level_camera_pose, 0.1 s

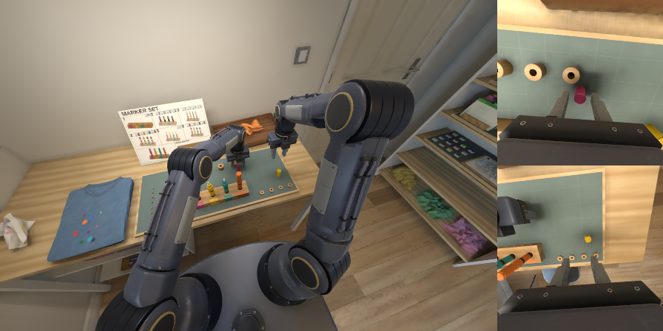R 133 551 486, 0 100 0, 96 0 28, 40. L -55 697 537, 0 100 0, 96 0 28, 42. Base. Camera 758, 0 79 61, 100 0 0
R533638371500600500596500528040 L486674384500600500596500528042 B500500500

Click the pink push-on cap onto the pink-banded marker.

L486677384500600500596500528016
